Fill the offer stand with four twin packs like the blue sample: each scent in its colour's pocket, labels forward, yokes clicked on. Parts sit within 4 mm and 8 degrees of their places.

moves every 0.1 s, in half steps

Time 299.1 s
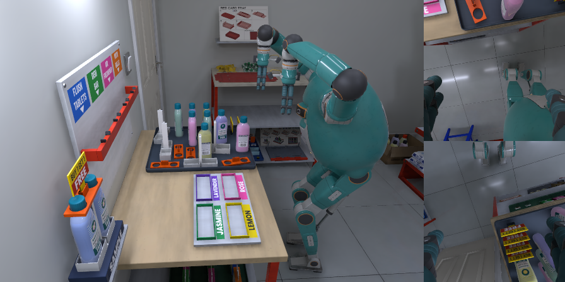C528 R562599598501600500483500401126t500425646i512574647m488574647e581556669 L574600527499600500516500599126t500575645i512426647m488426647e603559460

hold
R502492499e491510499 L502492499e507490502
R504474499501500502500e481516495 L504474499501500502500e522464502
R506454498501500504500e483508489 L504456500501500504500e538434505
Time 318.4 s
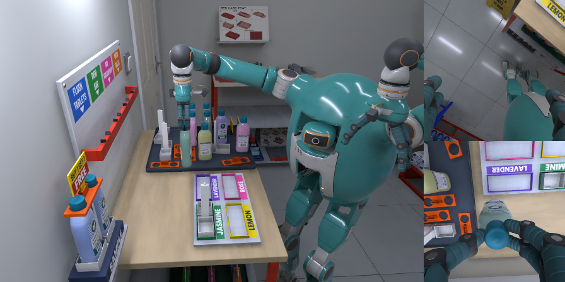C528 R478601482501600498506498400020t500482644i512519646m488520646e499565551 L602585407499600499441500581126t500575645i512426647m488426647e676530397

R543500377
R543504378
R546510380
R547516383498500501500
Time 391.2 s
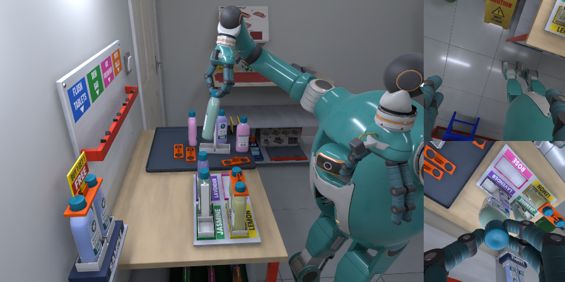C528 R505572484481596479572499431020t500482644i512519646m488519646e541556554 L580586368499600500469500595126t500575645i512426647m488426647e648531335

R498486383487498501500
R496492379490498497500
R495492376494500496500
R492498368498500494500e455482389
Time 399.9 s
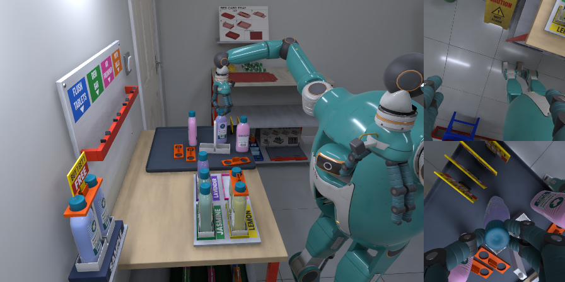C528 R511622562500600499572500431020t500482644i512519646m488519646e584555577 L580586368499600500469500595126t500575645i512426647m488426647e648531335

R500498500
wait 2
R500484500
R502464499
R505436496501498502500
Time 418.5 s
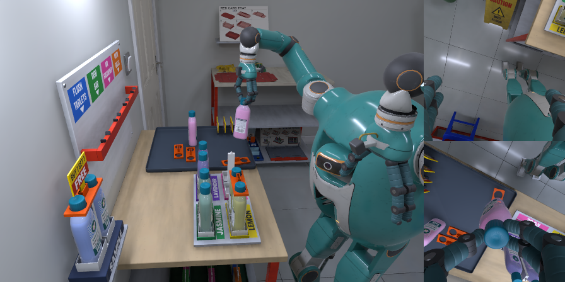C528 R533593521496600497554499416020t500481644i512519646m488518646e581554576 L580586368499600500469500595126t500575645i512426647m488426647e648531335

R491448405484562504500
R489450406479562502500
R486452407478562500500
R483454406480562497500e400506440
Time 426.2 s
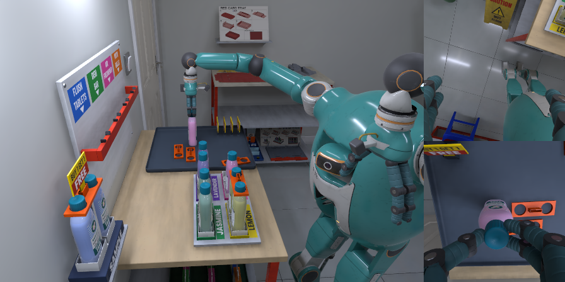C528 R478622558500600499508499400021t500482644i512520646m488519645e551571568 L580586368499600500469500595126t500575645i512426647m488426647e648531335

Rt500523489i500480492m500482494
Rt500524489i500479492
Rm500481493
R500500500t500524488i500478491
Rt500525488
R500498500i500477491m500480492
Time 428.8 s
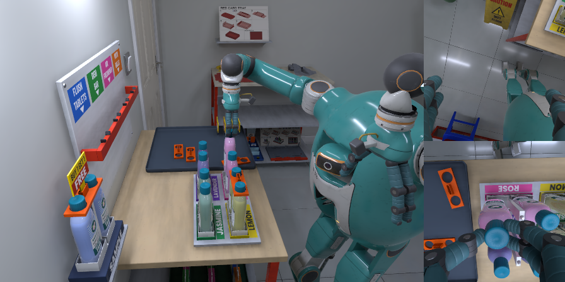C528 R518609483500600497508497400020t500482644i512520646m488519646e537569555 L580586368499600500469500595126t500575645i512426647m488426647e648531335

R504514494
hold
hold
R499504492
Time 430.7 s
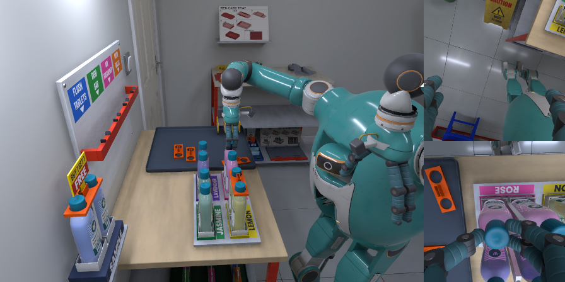C528 R518619480501600498508498400025t500480644i512522646m488521646e535573553 L580586368499600500469500595126t500575645i512426647m488426647e648531335

hold
R500498500t500497500i500503500m500503500
R500486500t500493500i500506500m500507500
R501472502t500498501i500501500m500501500
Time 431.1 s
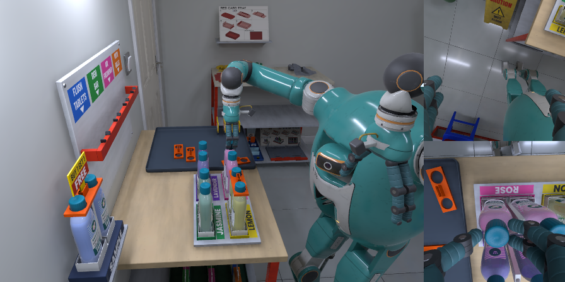C528 R518618480501600498508498400031t500476644i512525647m488524646e535573553 L580586368499600500469500595126t500575645i512426647m488426647e648531335

R503458507501498502500t500507499i500493499m500493499
R504452516501496502500t500501501i500497500m500497500
R510466537500494500500t500500501
R517486560502492499500t500510497i500492498m500493498
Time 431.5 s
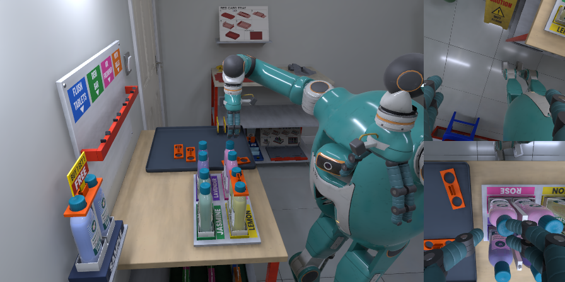C528 R519609486500600498511498401027t500478645i512522646m488522646e538569556 L580586368499600500469500595126t500575645i512426647m488426647e648531335

R524512585502488499500t500501500i500498500m500499500
R527534599502484499500t500508497i500493498m500494498
R527558597502484499500t500495502i500502501m500502502
R524578585500488500500
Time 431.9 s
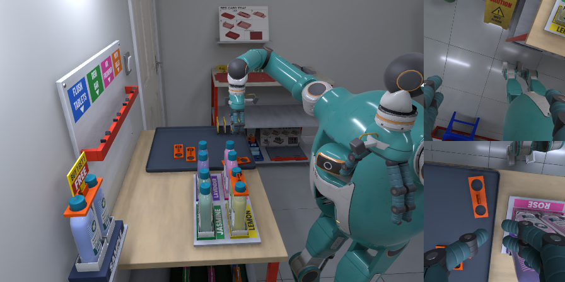C528 R525619506500600499522499402019t500482644i512518646m488519646e558564571 L581586368499600500469500595126t500575645i512426647m488426647e648531335

R519598566500490500500
R514608548502492499500m500501500
R507604529
R503590514501498502500
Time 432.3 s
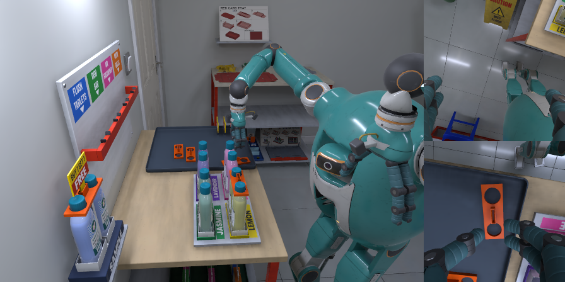C528 R527641516501600500526500403024t500479646i512520646m488520647e568561574 L580586368499600500469500595126t500575645i512426647m488426647e648531335

R502566506
R501540502
R500518500
hold
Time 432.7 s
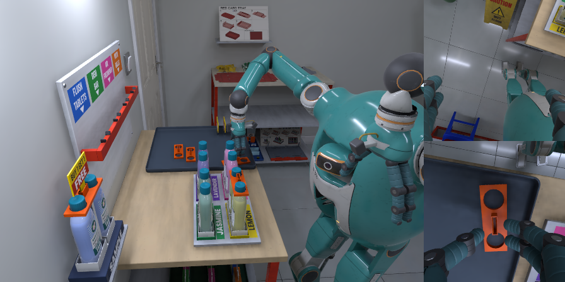C528 R527649516500600500526500404024t500479646i512520646m488520646e565564575 L580586368499600500469500595126t500575645i512426647m488426647e648531335

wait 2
R500508500
R500518500t500504500i500497500m500496500
R500526500t500506498i500496499m500496499
R500530500t500503500i500497500m500497500
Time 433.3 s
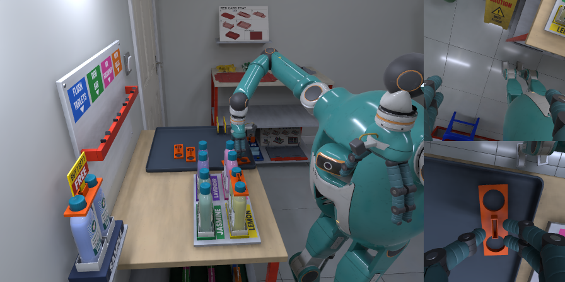C528 R527651516500600500526500404021t500480646i512519646m488519646e564566574 L581586368499600500469500595126t500575645i512426647m488426647e648531335

R500526500t500504500i500496500m500496500
R500520500t500503501
R500512500t500504500i500496500m500496500
Rt500504500i500496500m500496500
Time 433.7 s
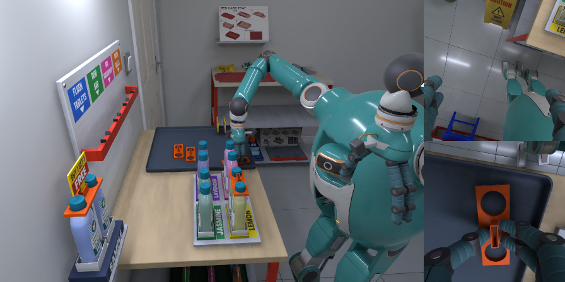C528 R527657516500600500526500403011t500486645i512514646m488514646e563568574 L580586368499600500469500595126t500575645i512426647m488426647e648531335

Rt500504498i500497499m500497499
Rt500511495i500493497m500492497
Rt500518491i500487494m500487494
Rt500521489i500484493m500484493
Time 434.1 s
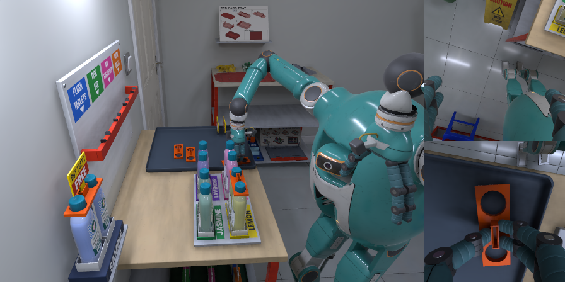C528 R527657516500600500526500403005t500489644i512512646m488512646e563568574 L580586368499600500469500595126t500575645i512426647m488426647e648531335

Rt500519490m500484493
Ri500484493
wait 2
R500486500
R500468500
R499442496500498500500
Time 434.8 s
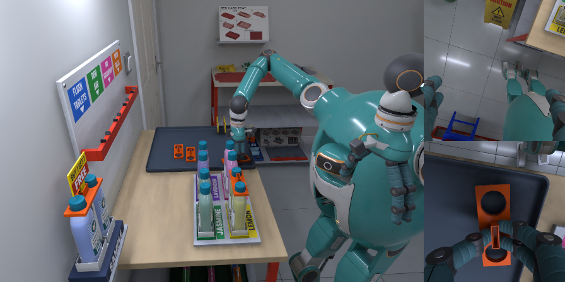C528 R527654516500600500526500404004t500490644i512511645m488511645e564566574 L580586368499600500469500595126t500575645i512426647m488426647e648531335

R497418493
R497396486500494500500
R494382479499490498500
R487382466499486498500
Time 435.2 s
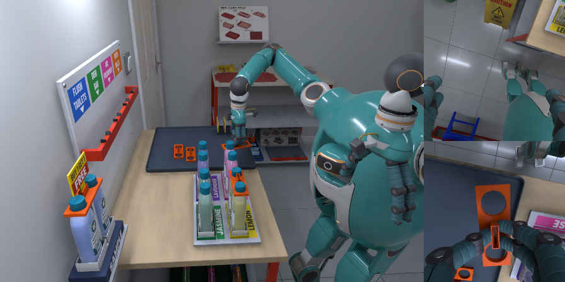C528 R526632513500600500531500405004t500490644i512511645m488511645e568560574 L581586368499600500469500595126t500575645i512426647m488426647e648531335

R482390453500480500500
R479404440500474500500e426524470
R474420426499468498500e404524451
R467442410499462498500e390528431
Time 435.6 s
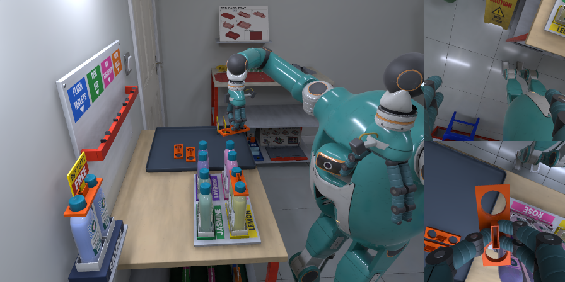C528 R522610501500600499548499412004t500490644i512511645m488511645e553564568 L581586368499600500469500595126t500575645i512426647m488426647e648530335

R463464398500456500500e387530413
R460480389500452500500e395524399
R459488383500450500500e412506393
R459492381500450500500e432484391
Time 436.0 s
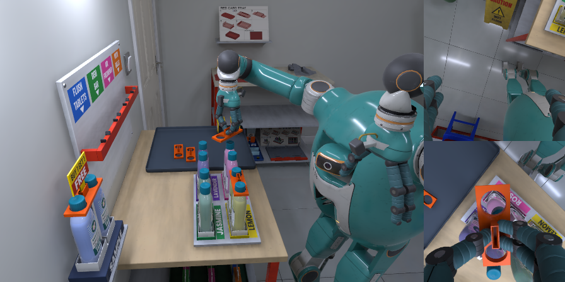C528 R514605477502600500576499435004t500490644i512511645m488511645e531569546 L580586368499600500469500595126t500575645i512426647m488426647e648531335

R459492381498450501500e448476392
R459494381498448501500e460474389
R457498382498448501500e464486385
R457498382498450501500e471496380
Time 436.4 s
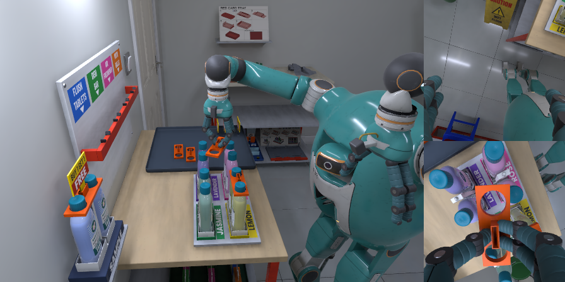C528 R505603451502600500595498469004t500490644i512511645m488511645e522564521 L581586368499600500469500595126t500575645i512426647m488426647e648530335

R458508385498450501500e479506379
R463512398498456501500
R471520419498464501500
R481526450498478501500
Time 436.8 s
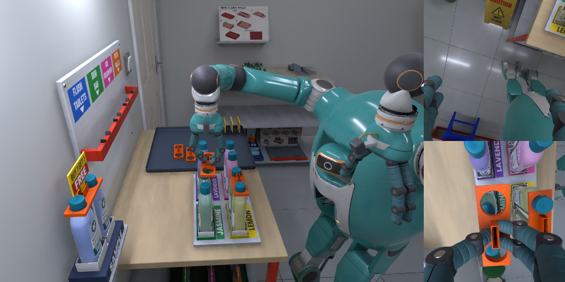C528 R499604431503600500600497498004t500490644i512511645m488511645e519566497 L580586368499600500469500595126t500575645i512426647m488426647e648530335

R488524475498490501500
R495516491498496501500
hold
hold
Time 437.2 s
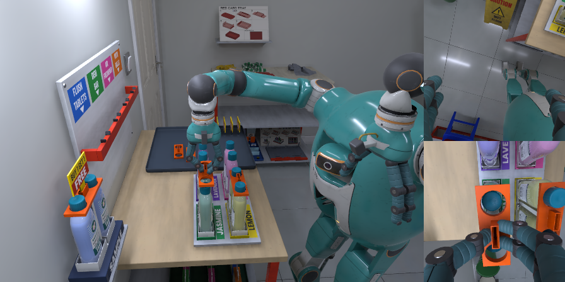C528 R497609425503600500600497506004t500490644i512511645m488511645e519568494 L580586368499600500469500595126t500575645i512426647m488426647e648530335

hold
R498504501
R496510500500502500500
R496514500
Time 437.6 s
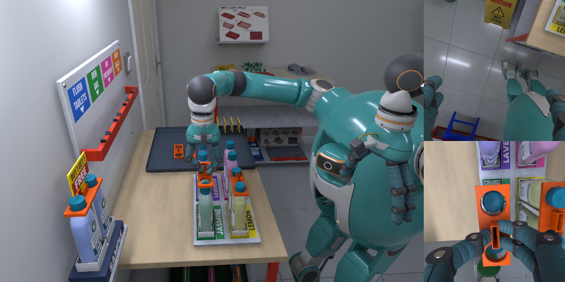C528 R496610425503600499600497506004t500490644i512511645m488511645e519568494 L580586368499600500469500595126t500575645i512426647m488426647e648530335

R500516500
R501522502
R500526500
R500526500
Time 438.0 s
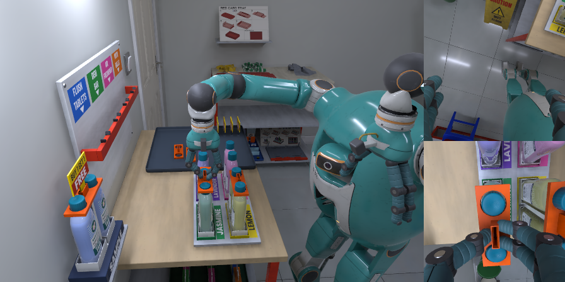C528 R496615425503600499600497505004t500490644i512511645m488511645e518571495 L580586368499600500469500595126t500575645i512426647m488426647e648530335

R500524500
R500516500
hold
hold
R500506500
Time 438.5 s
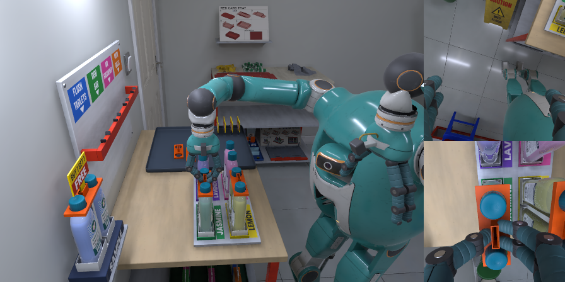C528 R496618425503600500600497505003t500490644i512511645m488511645e518573495 L581586368499600500469500595126t500575645i512426647m488426647e648530335

R500514500
R500520500
R500524500t500517491i500484493m500483492
R500530500t500519490m500485493
